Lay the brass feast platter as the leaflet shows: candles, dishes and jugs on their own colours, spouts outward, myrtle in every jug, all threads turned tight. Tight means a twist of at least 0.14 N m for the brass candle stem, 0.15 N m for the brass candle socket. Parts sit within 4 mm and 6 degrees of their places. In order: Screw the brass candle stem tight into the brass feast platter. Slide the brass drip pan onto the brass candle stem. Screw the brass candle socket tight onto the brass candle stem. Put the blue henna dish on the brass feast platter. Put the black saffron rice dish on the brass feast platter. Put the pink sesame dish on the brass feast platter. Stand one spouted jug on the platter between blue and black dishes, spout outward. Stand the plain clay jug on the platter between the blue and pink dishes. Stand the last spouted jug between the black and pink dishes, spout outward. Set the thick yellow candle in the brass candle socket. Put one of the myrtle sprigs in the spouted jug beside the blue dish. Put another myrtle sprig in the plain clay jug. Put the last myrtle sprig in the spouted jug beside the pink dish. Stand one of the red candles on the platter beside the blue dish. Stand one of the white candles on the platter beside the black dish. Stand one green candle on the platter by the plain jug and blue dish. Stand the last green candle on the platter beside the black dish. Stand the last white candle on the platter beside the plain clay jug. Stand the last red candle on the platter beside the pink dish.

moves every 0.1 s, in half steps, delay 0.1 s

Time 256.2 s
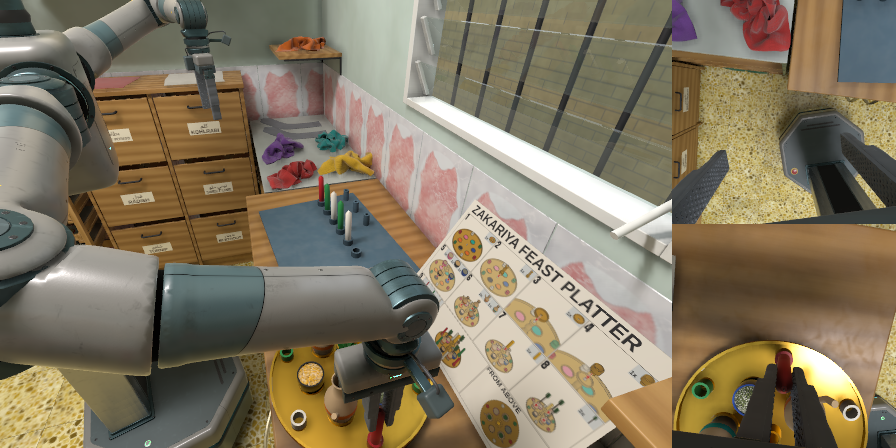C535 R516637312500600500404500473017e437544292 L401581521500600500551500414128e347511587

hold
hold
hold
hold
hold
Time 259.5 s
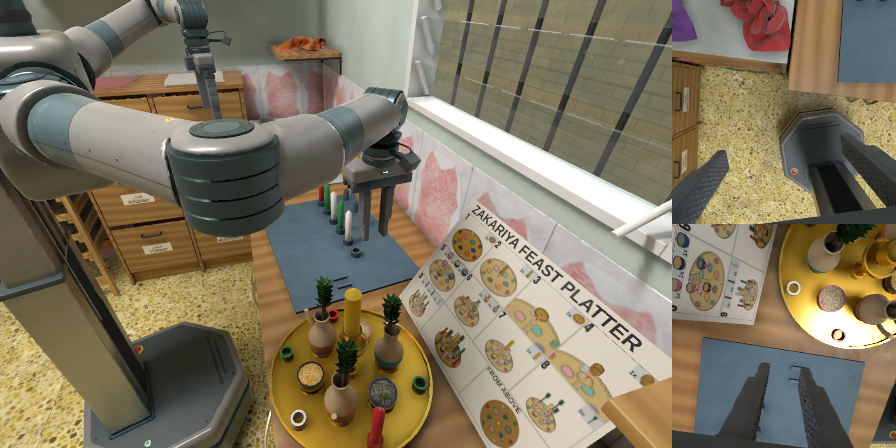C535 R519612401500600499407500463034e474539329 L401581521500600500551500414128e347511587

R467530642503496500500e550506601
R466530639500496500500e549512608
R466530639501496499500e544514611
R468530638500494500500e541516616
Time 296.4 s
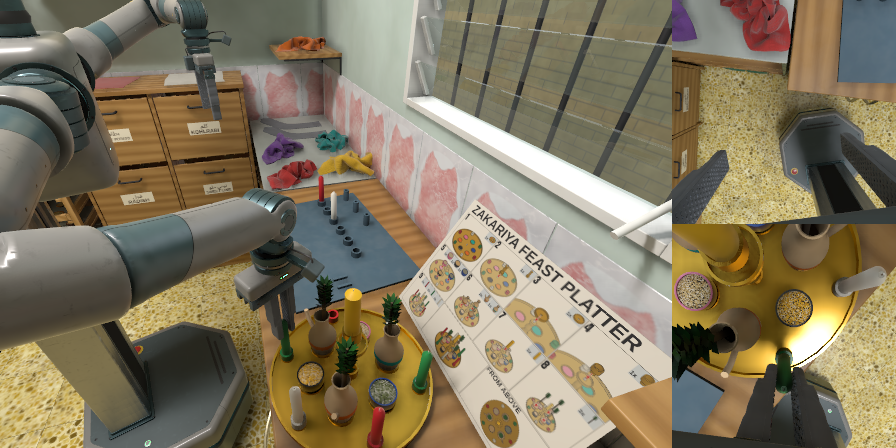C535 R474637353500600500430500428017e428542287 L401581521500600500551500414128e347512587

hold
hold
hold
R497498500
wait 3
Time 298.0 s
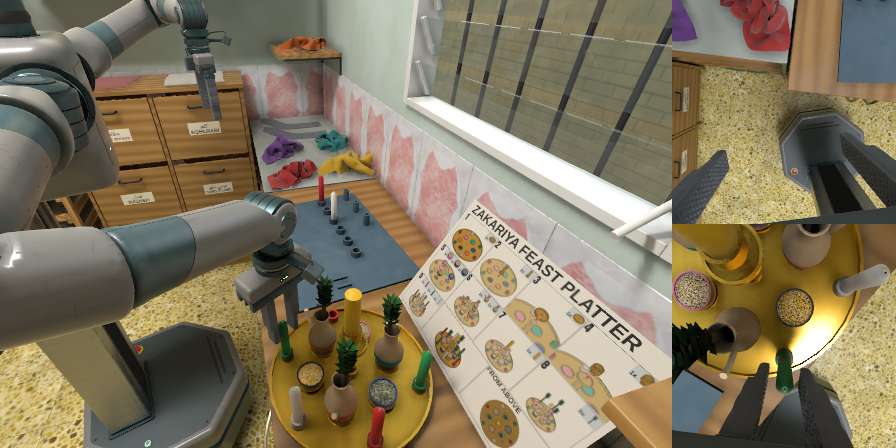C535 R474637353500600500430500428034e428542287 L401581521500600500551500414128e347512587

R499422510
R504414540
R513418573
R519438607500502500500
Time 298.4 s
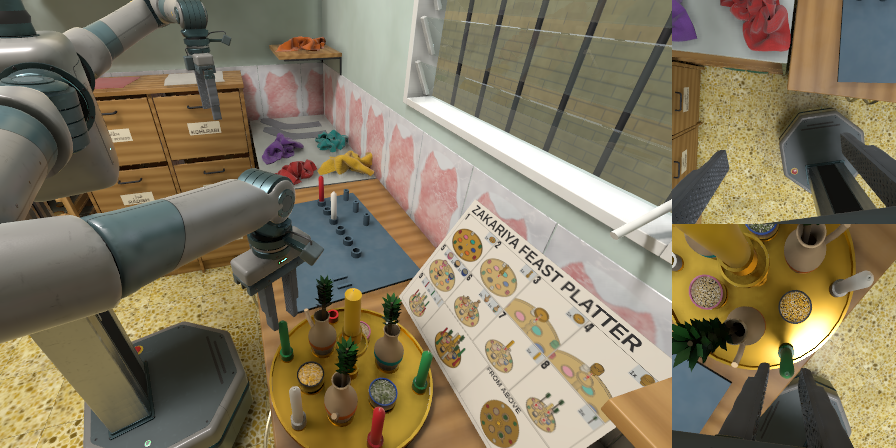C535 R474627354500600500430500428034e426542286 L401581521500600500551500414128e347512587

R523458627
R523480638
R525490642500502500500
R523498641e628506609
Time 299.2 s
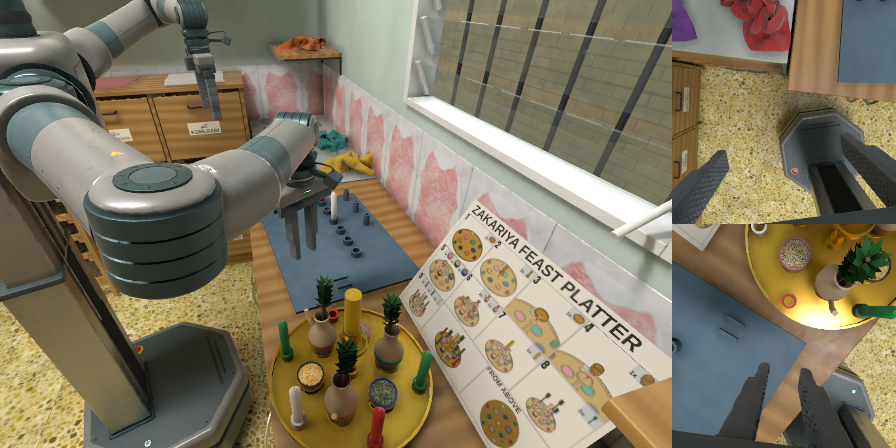C535 R483619398500600500428499430034e467544318 L401581521500600500551500414128e347512587

R525504642501502499500
R525504642e575504635
R525504642501502499500
R523504641501504499500
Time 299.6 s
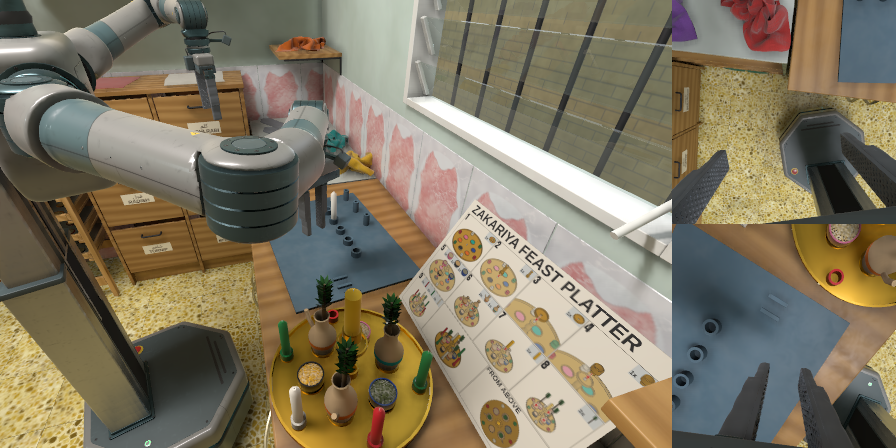C535 R488621420499600500428499431034e479545339 L401581521500600500551500414128e347512587

R522504642
R522506642
R525506642501502499500
R525504642501502499500
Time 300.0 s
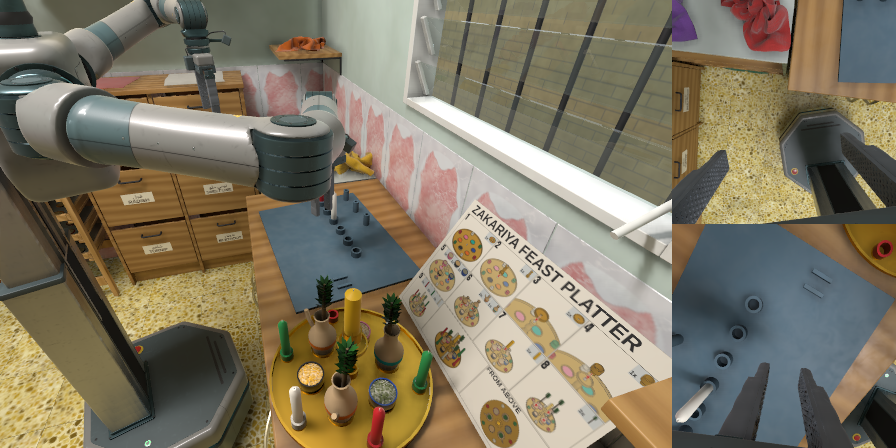C535 R492622443499600499426499432034e487547361 L401581521500600500551500414128e347512587

R524504639
R521504628501502499500
R518504611501502499500
R515502589501504499500
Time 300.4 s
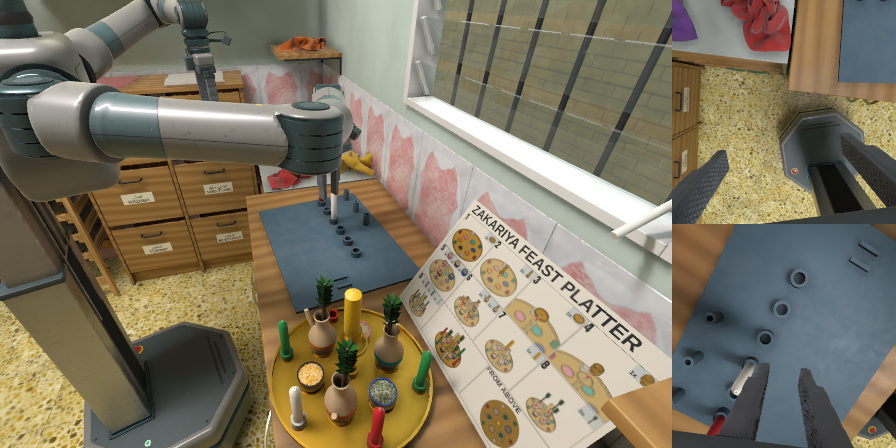C535 R496623465499600499426499433034e489548382 L401581522500600500551500414128e347512587

R511502566
R508500544
R505500527e498494534
R503498514e499494521
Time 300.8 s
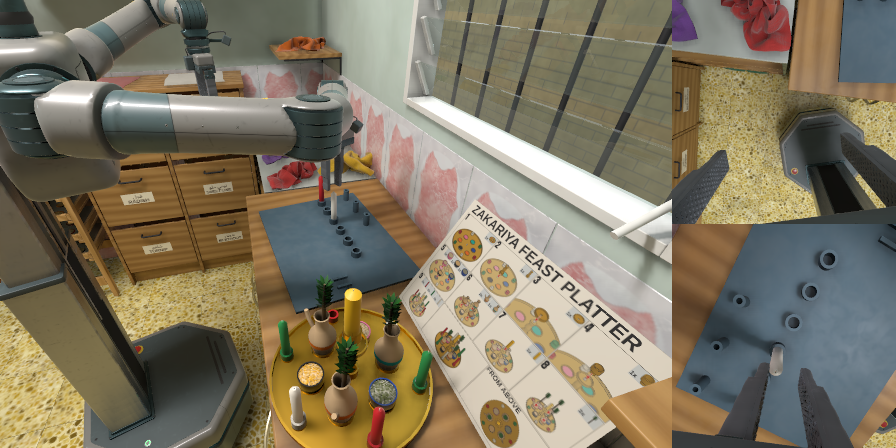C535 R498623476499600499425499434034e488548392 L401581522500600500551500414128e347512587

hold
hold
hold
hold
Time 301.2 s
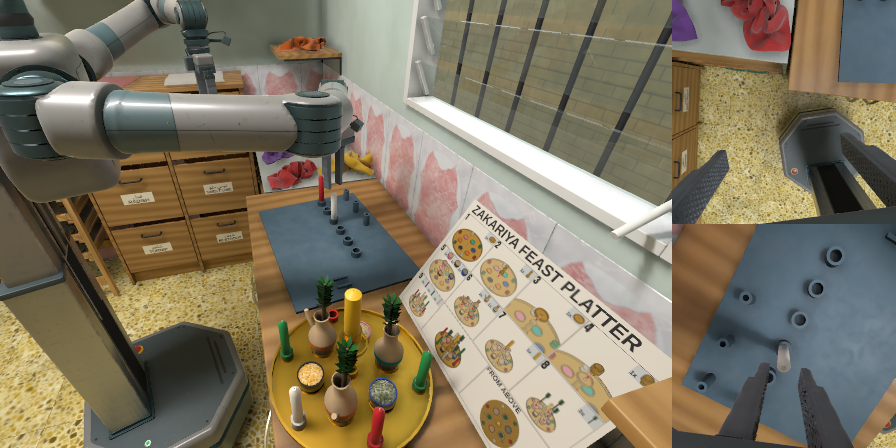C535 R498623477500600500425500434034e488548393 L401581522500600500551500414128e347512586

hold
hold
hold
R500498494
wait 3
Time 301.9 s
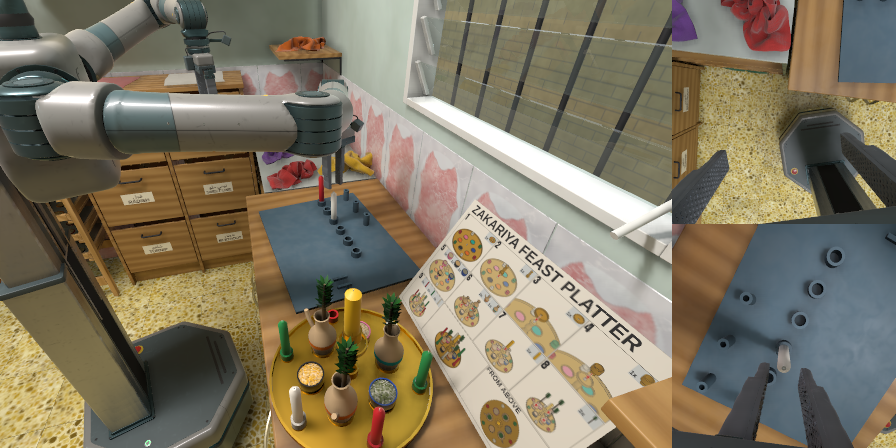C535 R498623477500600500425500434034e489547392 L401581522500600500551500414128e347512586

hold
R499510499
R499522499
R499540499
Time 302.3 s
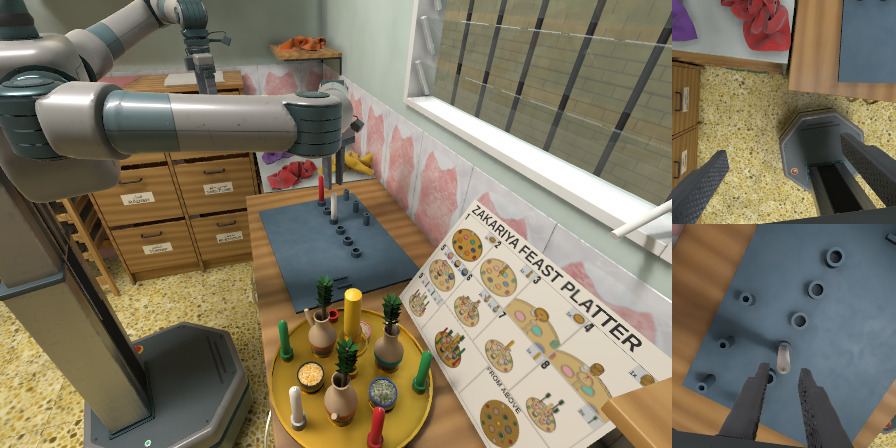C535 R498624477500600500425500434034e489548392 L401581521500600500551500414128e347512586

R499550499
R497556497
R497552497
R499540499
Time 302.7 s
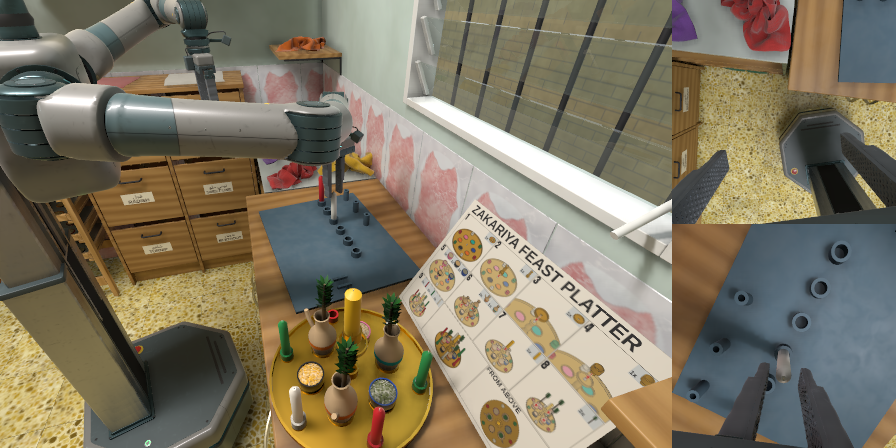C535 R498633477500600500425500434034e488553393 L401581521500600500551500414128e347512586

R499528499
R499516499
hold
hold
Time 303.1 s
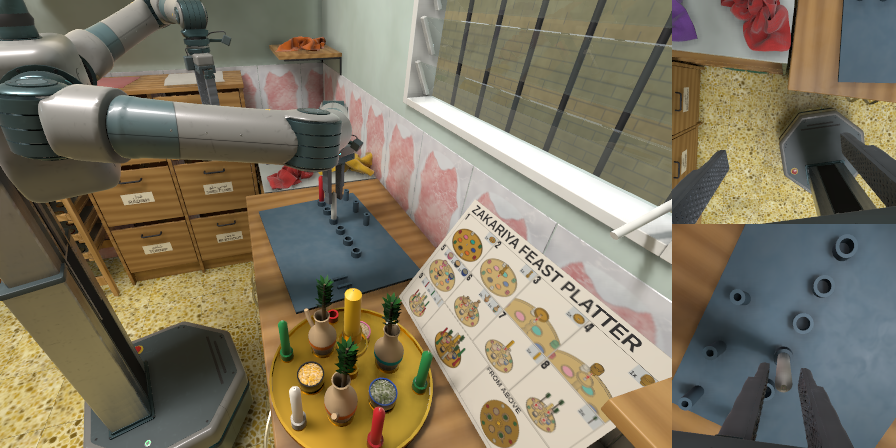C535 R498637477500600500425500434034e488555393 L401581521500600500551500414128e347512586

R499500499
R499498499501502499466
hold
R499498499
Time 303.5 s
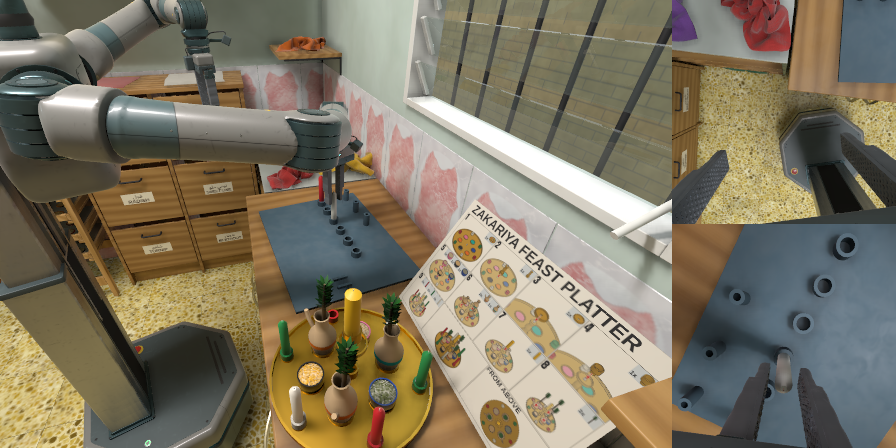C535 R498637477500600500424500435017e488555393 L401581521500600500551500414128e347512586

R499498499500500500500
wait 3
R499488499
R500474497
R498448496
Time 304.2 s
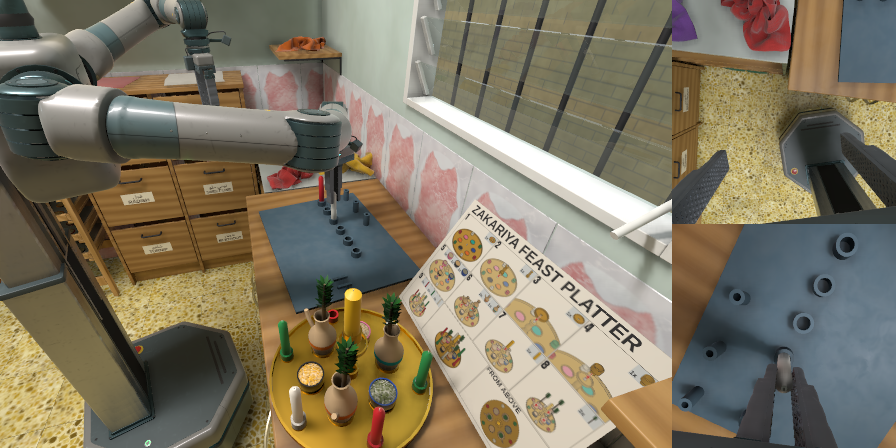C535 R498637477500600500424500435017e488555393 L401581521500600500551500414128e347512586

R500424492
R505398474
R512388450
R522400419
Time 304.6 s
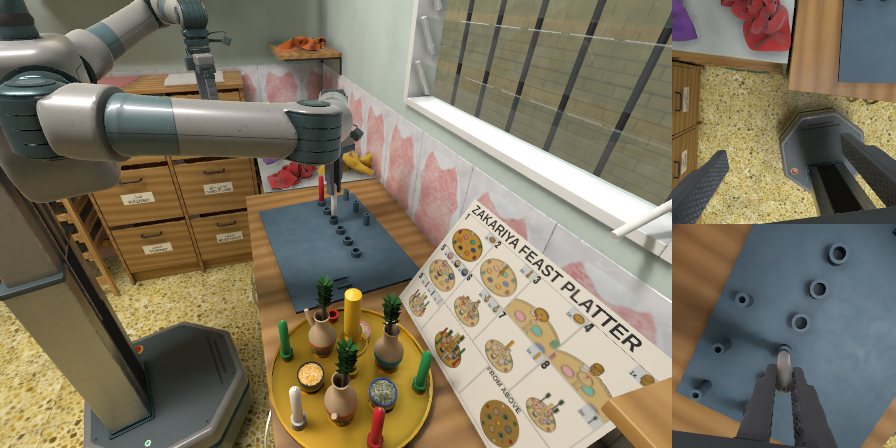C535 R499625475500600500424501435017e489547389 L401581522500600500551500414128e347512586

R530424390
R535460370
R539486360e490490380
R540506356e484498380
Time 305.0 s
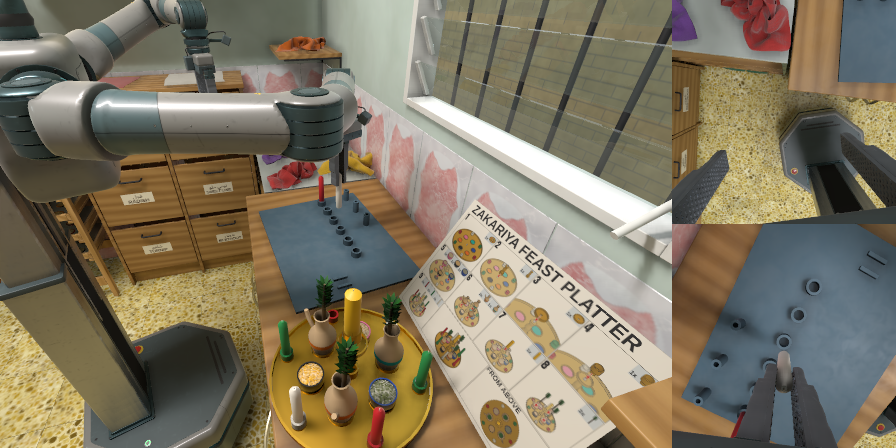C535 R503614461500600501424501435017e489543376 L401581521500600500551500414128e347512587

R540518356
R539524358
R539526358
R539526358
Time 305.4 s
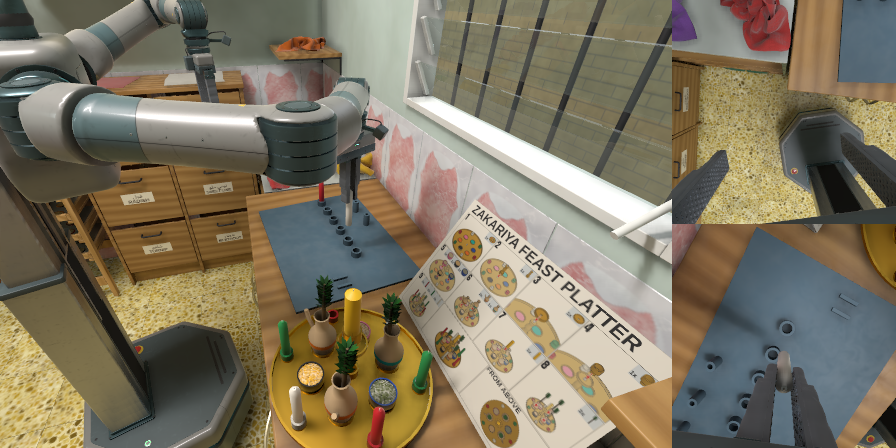C535 R510616436500600501424500435017e484544352 L401581521500600500551500414128e347512587

R539524358
R539526358
R539526358
R539526358e458500419
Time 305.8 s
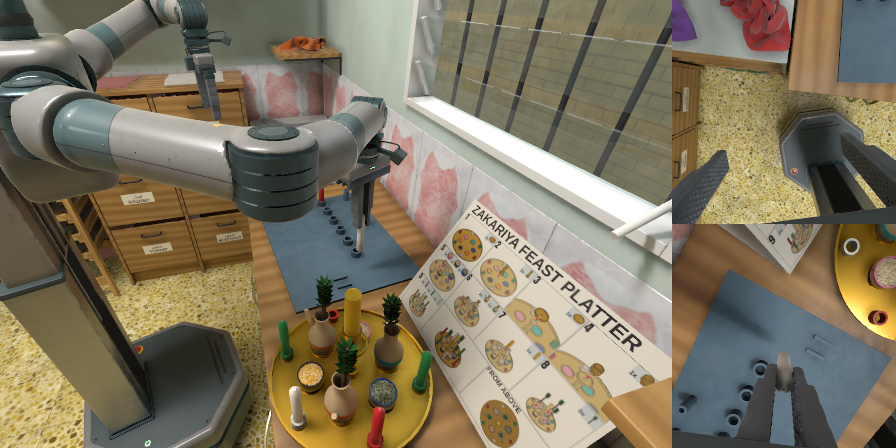C535 R517621413500600501424500435017e477546335 L401581521500600500551500414128e347512587

R539524358e457498423
R538526359
R538524362499500499500
R534522372
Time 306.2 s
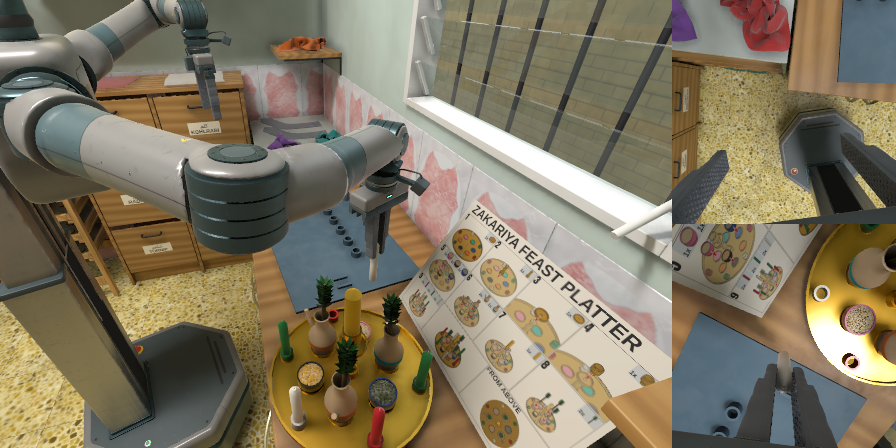C535 R523625394500600501424500435017e472546325 L401581521500600500551500414128e347513586

R530520388
R525514410
R518510432
R512506453
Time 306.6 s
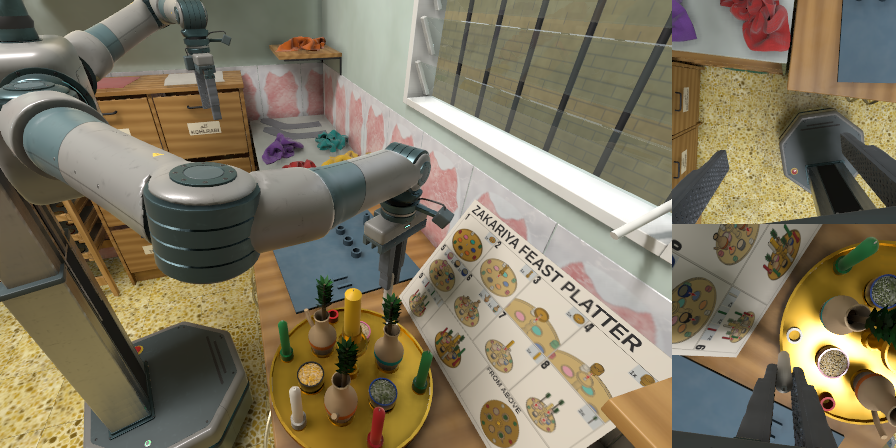C535 R529629373500600500424500435017e465547317 L401581521500600500551500414128e346513586

R506504470
hold
hold
hold
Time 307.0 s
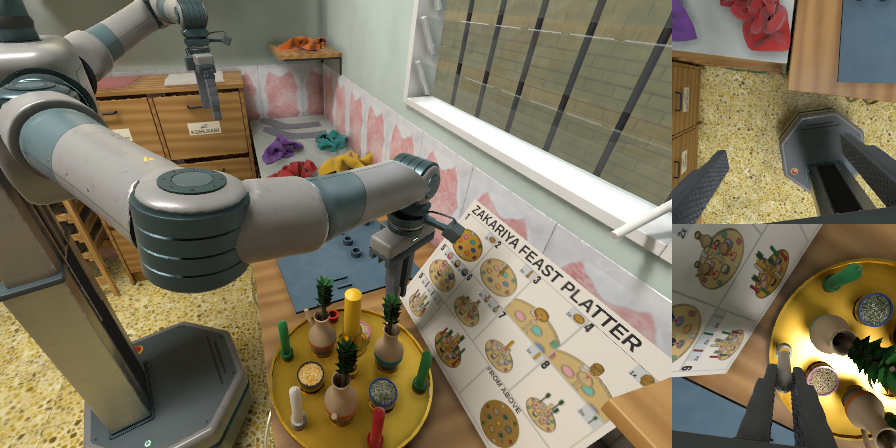C535 R530630368500600500424500435017e464547315 L401581521500600500551500414128e346513586

R497496500
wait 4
R496496504
hold
hold
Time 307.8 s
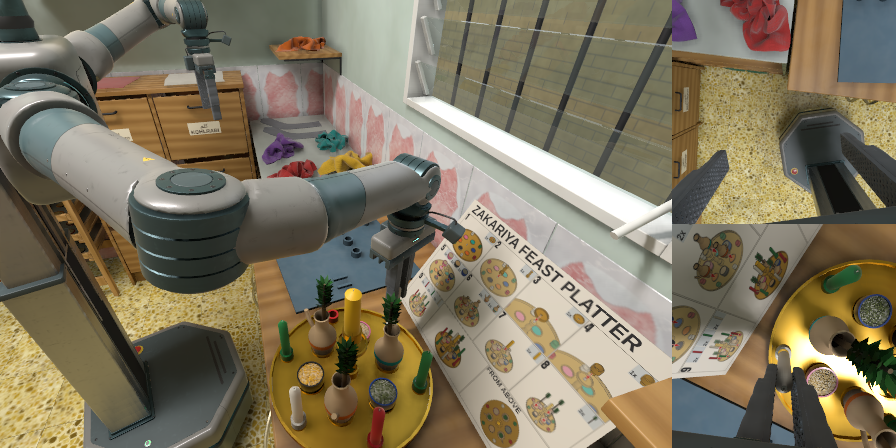C535 R530630368500600500424500435017e464547315 L401581521500600500551500414128e347513586

hold
hold
R497502500e504490507 Le503494503
R497508500
R497512500
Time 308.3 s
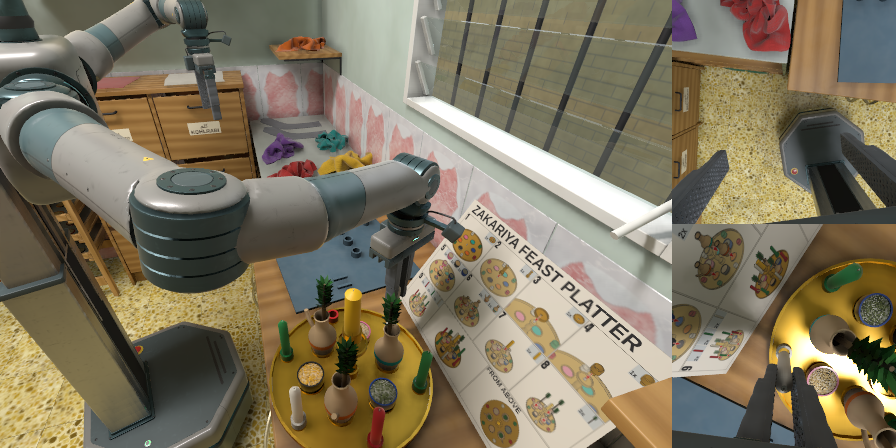C535 R530630368500600500424500435017e465546316 L401581521500600500551500414128e347512587

R497516500
R497516500
R497518500
R497520500
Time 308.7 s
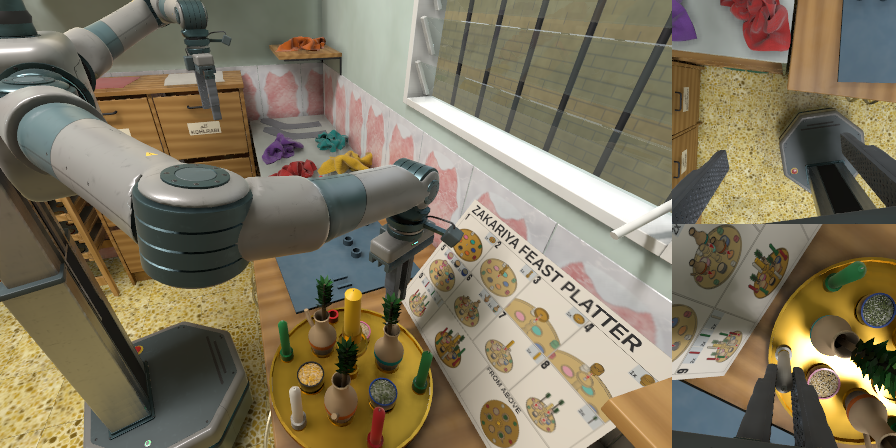C535 R530633368500600500424500435017e465547316 L401581521500600500551500414128e347512587

R497522500
R497520500
R497516500
R499508501
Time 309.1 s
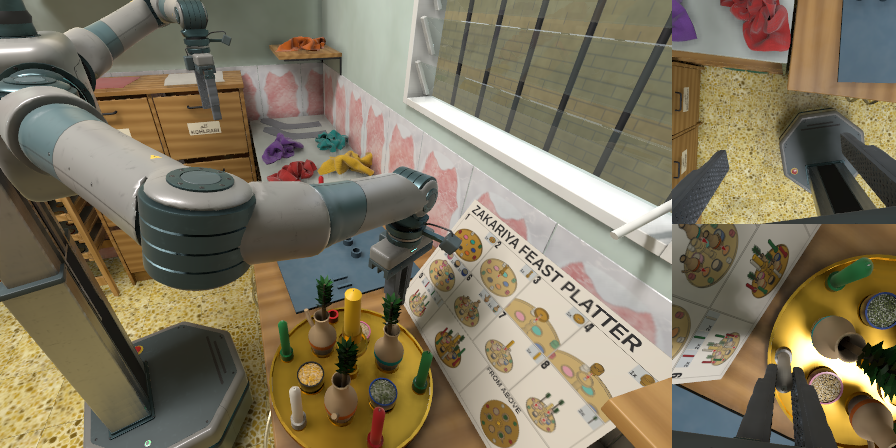C535 R530636368500600500424500435017e465548316 L401581521500600500551500414128e347512587

hold
hold
R497500500500500500517
hold
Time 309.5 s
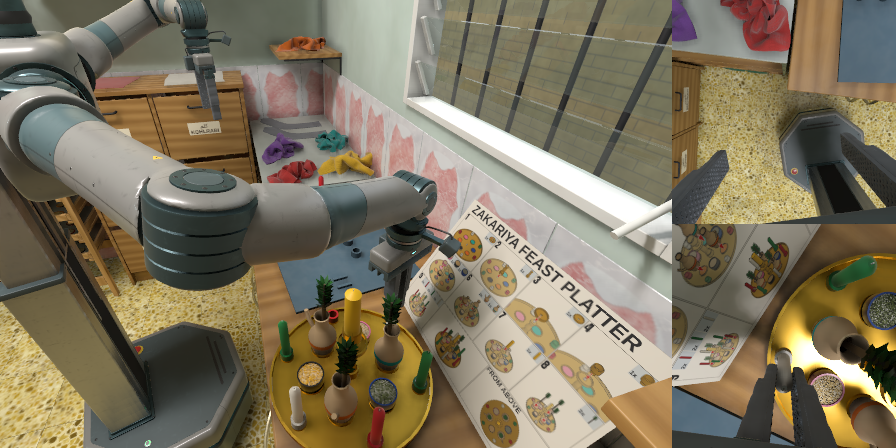C535 R530637368500600500424500435017e465548317 L401581521500600500551500414128e347512587

R497498500
hold
hold
hold
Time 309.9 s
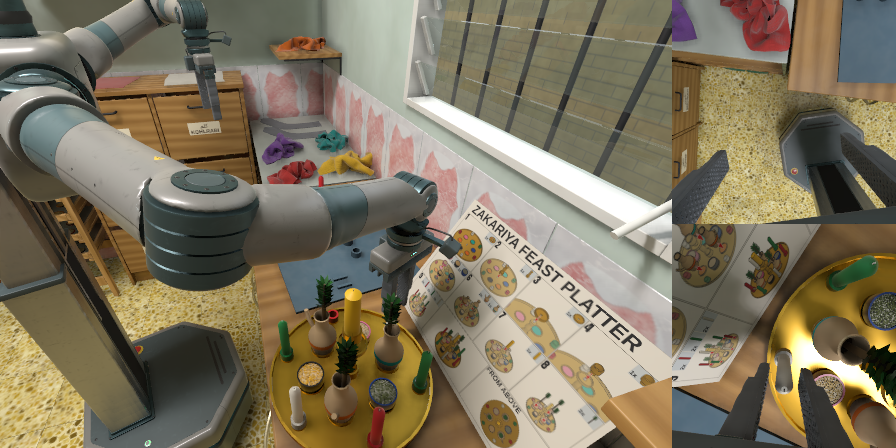C535 R530638368500600500424500435034e465548317 L401581521500600500551500414128e347512587

hold
hold
R499482501
R497464503
R496438504
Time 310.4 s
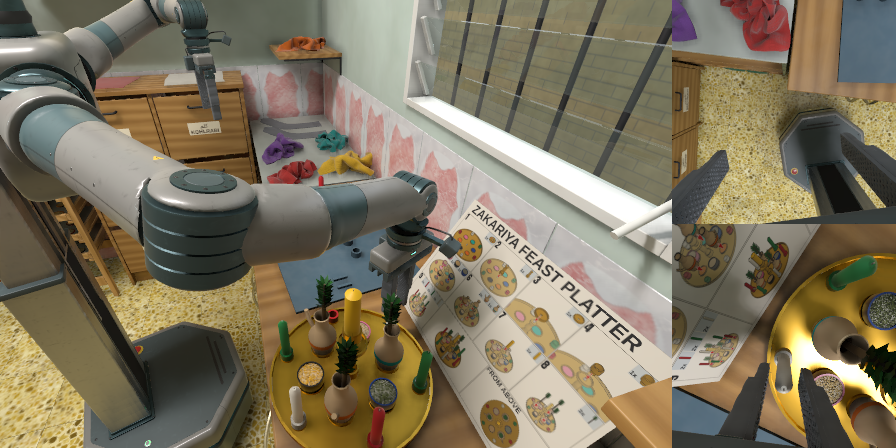C535 R530637368500600500424500435034e465548317 L401581521500600500551500414128e347512587

R493418510
R484412540
R474416577500498500500
R463438611
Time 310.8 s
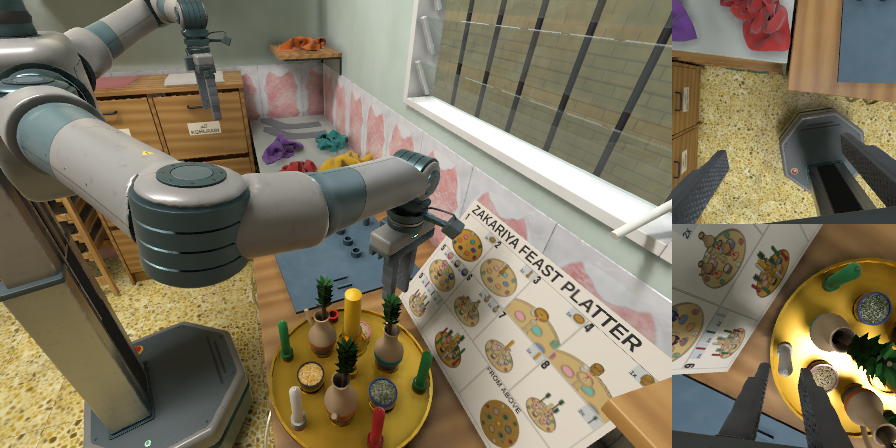C535 R530626370500600500424500435034e465545316 L401581521500600500551500414128e347512587

R456460630e542488557
R454480638500498500500
R452492643
R451498641
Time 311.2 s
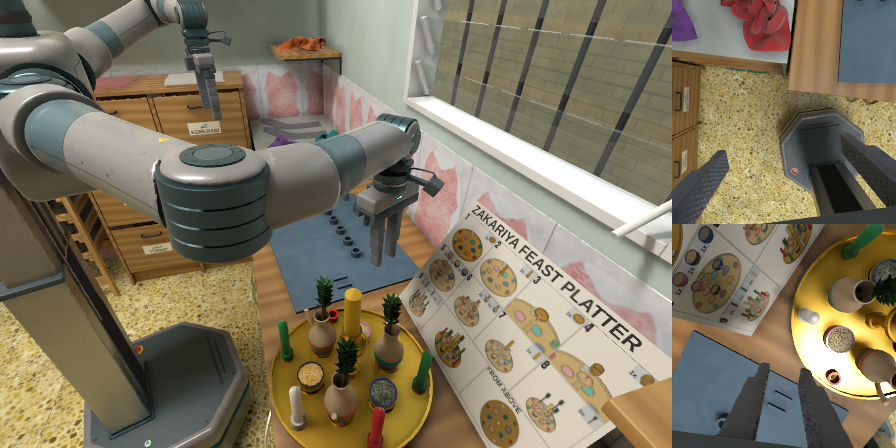C535 R523619391500600500425500434034e472543326 L401581521500600500551500414128e347511587

R451502641501498501500
R451504641501496501500e549504596
R452504643e548504604
R451504644e545504609
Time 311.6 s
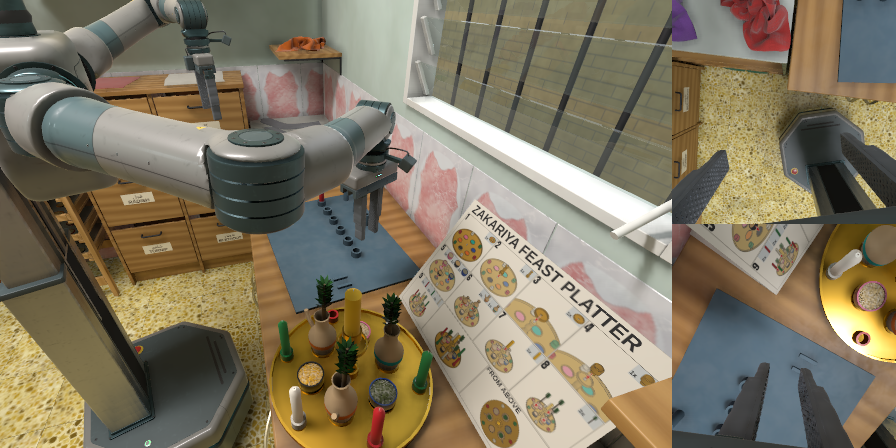C535 R516619414500600500426500433034e479544340 L401581521500600500551500414128e347511587

R451502644500498500500e542504618
R451502644e537506618
R452504643501498499500e533506625
R451506641501496499500
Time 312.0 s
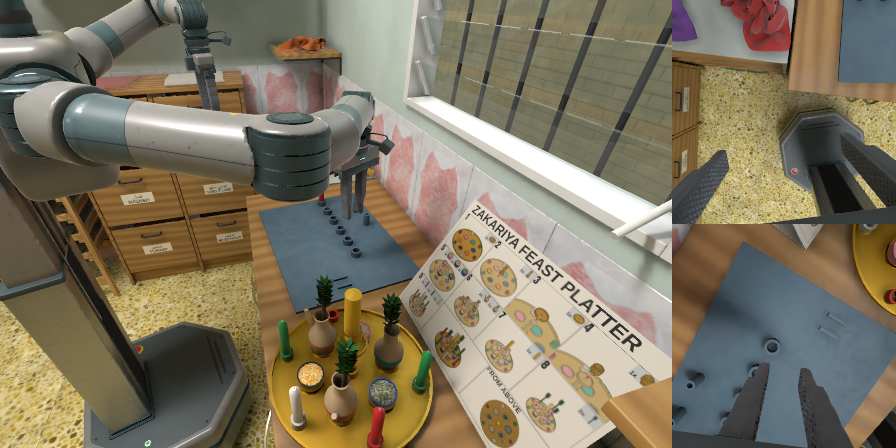C535 R509620437500600499427499432034e486545358 L401581521500600500551500414128e347511587

R451504641
R451504641
R452504643
R454504641500498500500
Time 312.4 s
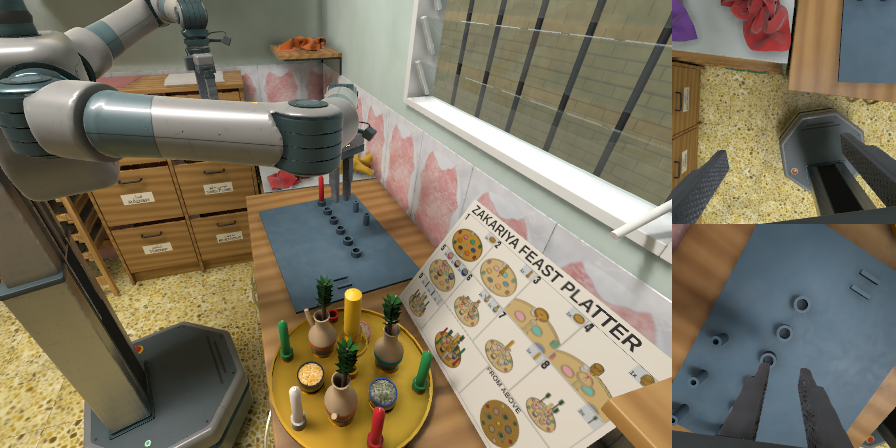C535 R503621456500600499428500431034e488546373 L401581521500600500551500414128e347511587

R454504641
R452504640501496499500
R452504640e481504636
R456502627
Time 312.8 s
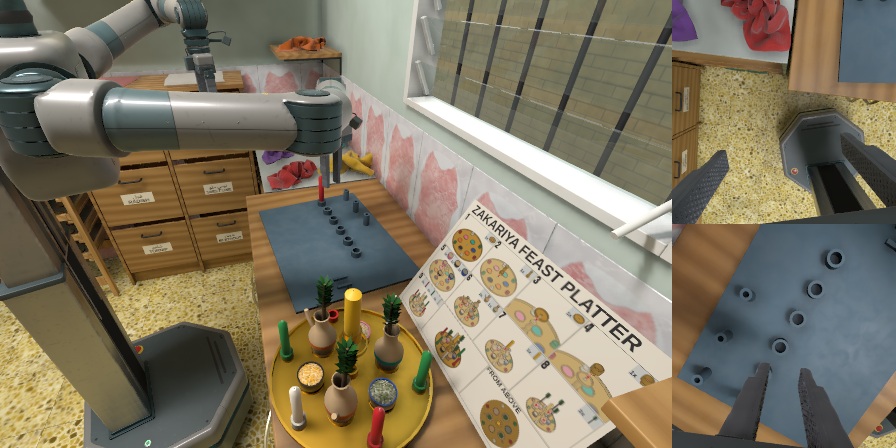C535 R495622482500600499429499430034e488547400 L401581522500600500551500414128e347511587

R462502613503498500500
R470500590503498500500
R475502567503496500500
R483500544
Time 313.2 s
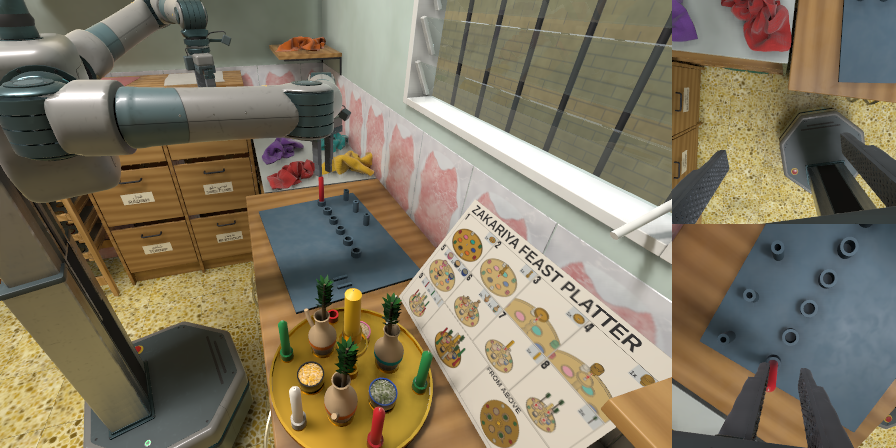C535 R490623498500600499429500429034e485547414 L401581522500600500551500414128e347512586

R489500526
R495498514
hold
R497498500500500500500
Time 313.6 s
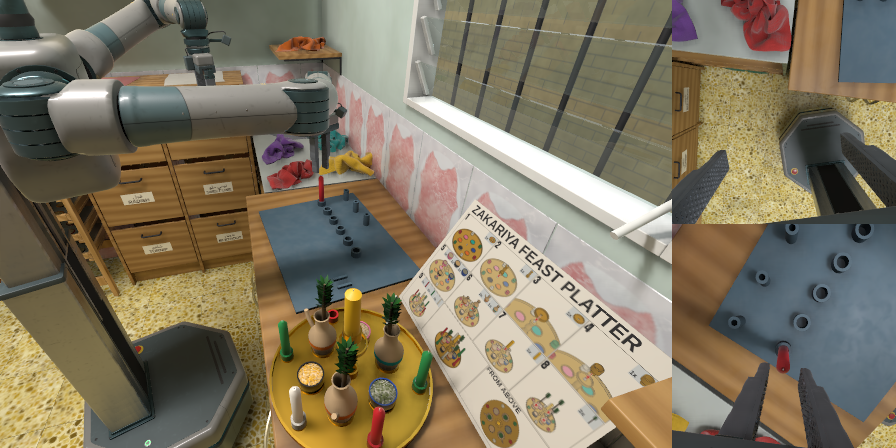C535 R488623505500600500430500428034e483548420 L401581522500600500551500414128e347512586

hold
R498498496
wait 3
R503498494
R501498493
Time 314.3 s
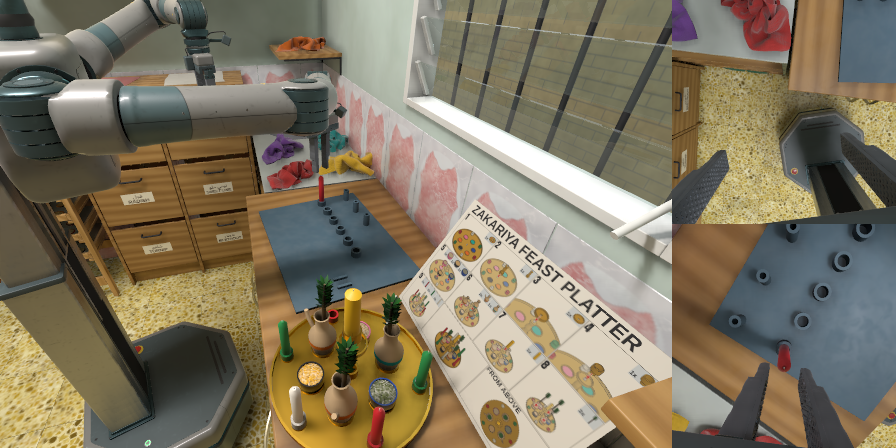C535 R488623505500600500430500428034e483548420 L401581522500600500551500414128e346512586

hold
hold
hold
R499510499
R499522499
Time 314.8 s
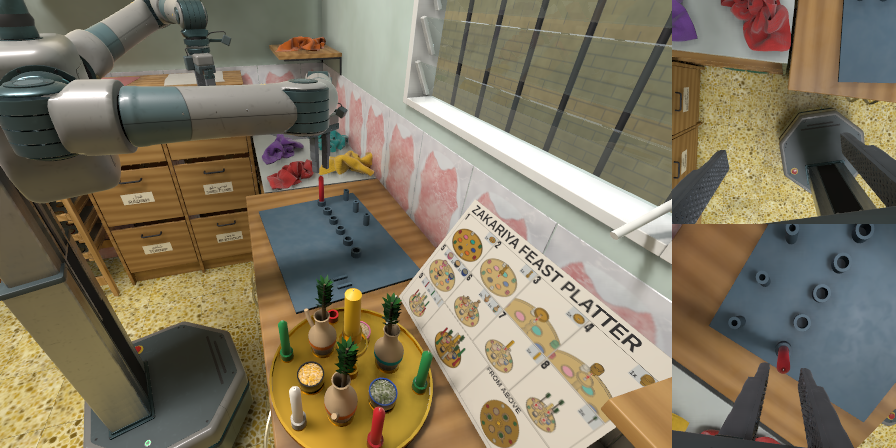C535 R488623504500600500430500428034e483548419 L401581522500600500551500414128e347512586

R499540499
R500550497
R500556497
R500552497
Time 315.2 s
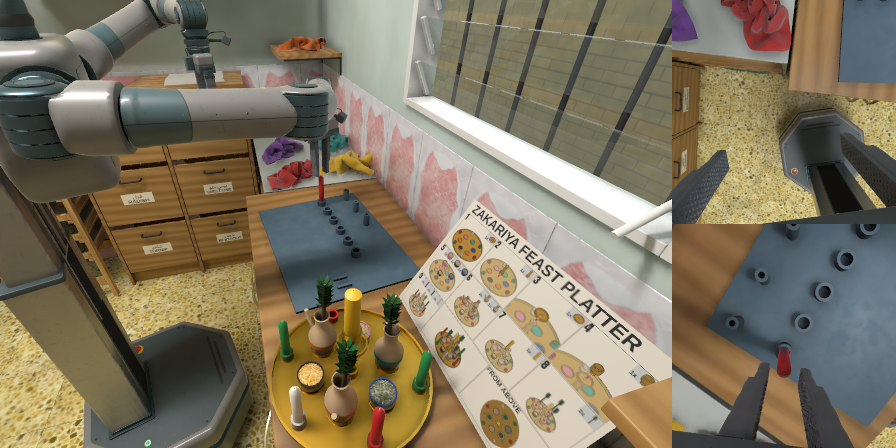C535 R488628505500600500430500428034e482551420 L401581522500600500551500414128e347512586

R499540499
R497528497
R497516497
hold
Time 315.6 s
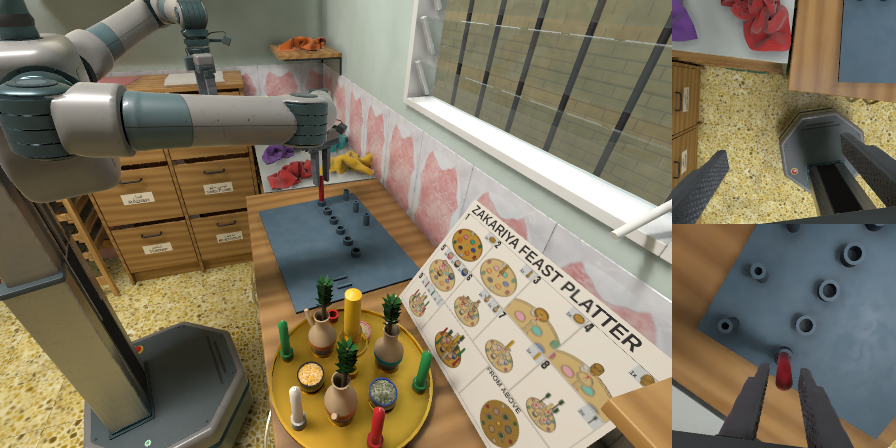C535 R488636505500600500430500428034e482555420 L401581522500600500551500414128e347512586

hold
R500500497
R500500497500500500466
hold
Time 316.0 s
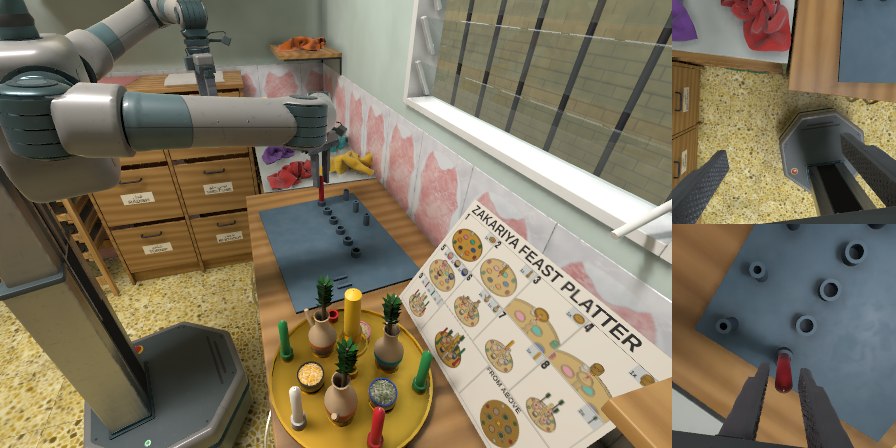C535 R488637505500600500430500428034e482556420 L401581522500600500551500414128e347512586

hold
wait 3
R497486497
R498472496
R500446494
